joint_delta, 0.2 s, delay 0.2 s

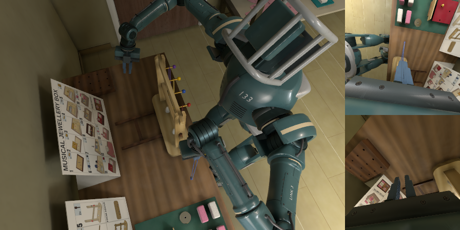R joints 89 78 -96 104 93 -66 -48, 459 -380 146, 24 19 -95, -93 32 -17, 14. L joints 114 50 -84 125 117 -100 -15, 323 169 327, 1 -1 -100, 100 -7 1, 0. Torso joints 366. Base. Camera 455 363 1097, -12 -42 -90, -95 31 -2

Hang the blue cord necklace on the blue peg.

R499500500499500501499500 L550402526542569555648501 B500500500
